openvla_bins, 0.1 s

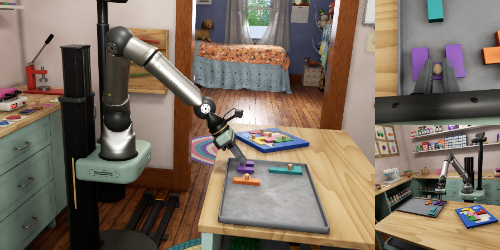R 190 120 1345, 59 80 12, -16 27 -95, 13. Base. Camera 524, 3 -96 -28

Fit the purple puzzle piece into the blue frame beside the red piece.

128 120 127 128 128 128 1 128 128 128
